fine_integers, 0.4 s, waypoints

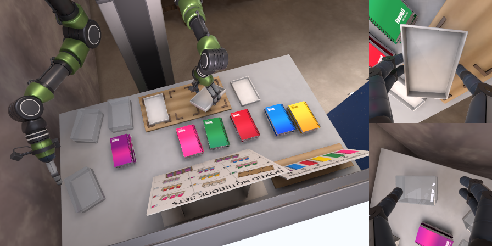R 468 -421 160, 30 -29 -91, -91 -37 -19, 102, tips 0 -60 146, 12 59 147, -12 59 146. L 304 207 78, 24 9 -97, -81 -52 -25, 87, tips 0 52 146, 12 -52 147, -12 -52 147. Base. Camera 755 26 881, -40 6 -91, 27 96 -6
46764,-42076,16038,24654,-17201,6555,10178,0,-5976,14552,1151,5875,14670,-1151,5949,14640,30430,20703,7797,-25721,14149,-2430,8677,0,5232,14559,1151,-5152,14666,-1152,-5159,14666,0,0,0

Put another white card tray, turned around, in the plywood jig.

46770,-42081,16032,24655,-17199,6555,10219,0,-6001,14548,1152,5909,14665,-1152,5991,14646,28221,13298,8732,-30534,4324,-673,7181,0,4390,14582,1152,-4466,14680,-1152,-4472,14680,10,-7,-2
